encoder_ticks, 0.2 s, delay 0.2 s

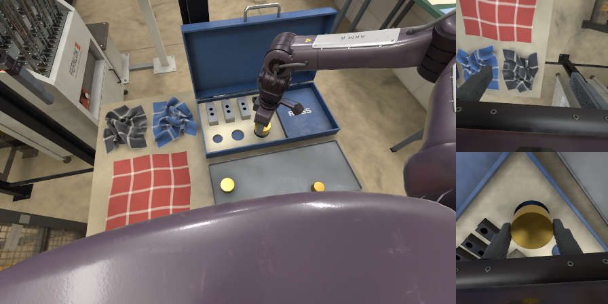R joints 95 42 -116 97 -67 1 92, 483 -217 64, 0 -1 -100, -79 61 -1, 58. L joints -18 135 27 105 -79 41 127, 445 344 355, 0 0 -100, 0 100 0, 110. Torso joints 766. Base. Head -11 63. Camera 119 -12 637, 44 -9 -89, -20 -98 0
3133,2531,727,3152,1283,2056,3092,58,1843,3583,2357,3237,1146,2515,3490,110,766,0,0,2048,1918,2765

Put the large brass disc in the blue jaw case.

3125,2529,723,3148,1291,2050,3090,48,1841,3581,2359,3238,1145,2513,3490,110,767,0,0,2048,1919,2765
